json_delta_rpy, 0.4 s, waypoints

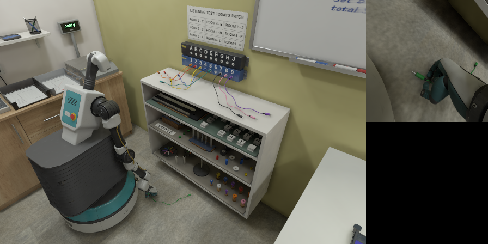R 241 -285 0, -21 7 -97, 96 -16 -22, 7, tips 17 31 106, 18 63 108, 7 43 74, -10 40 66, -21 39 59. Base. Camera -536 -1176 1549, 67 46 -58, 55 -83 -3

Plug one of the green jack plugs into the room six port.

{"arm": {"position": {"x": -0.1, "y": 1.4, "z": -0.6}, "thumb": {"thumb_x": 0.1, "thumb_y": -0.4, "thumb_z": -0.1}, "index": {"index_x": 0.0, "index_y": -0.2, "index_z": 0.8}, "middle": {"middle_x": 0.0, "middle_y": 0.1, "middle_z": 0.2}, "little": {"little_x": 0.2, "little_y": 0.0, "little_z": 0.0}}, "base": {"forward": -0.1, "left": 0.3, "turn_left": 0.0}}
